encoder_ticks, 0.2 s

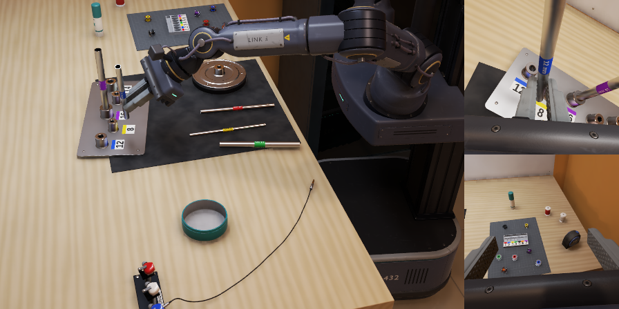R joints 35 -45 17 120 26 35 136, 356 -292 330, 91 -6 -40, -1 -99 12, 110. L joints 34 44 46 74 -80 32 -118, 725 333 109, 79 4 -61, 30 -90 33, 11. Torso joints 369. Camera 599 1550 945, -6 -77 -63, -100 8 0
2451,1540,2238,3417,2348,2442,3594,110,2436,2544,2568,2893,1138,2412,701,11,369

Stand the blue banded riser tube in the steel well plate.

2452,1540,2238,3417,2348,2442,3594,110,2428,2604,2580,2814,1128,2396,455,0,369
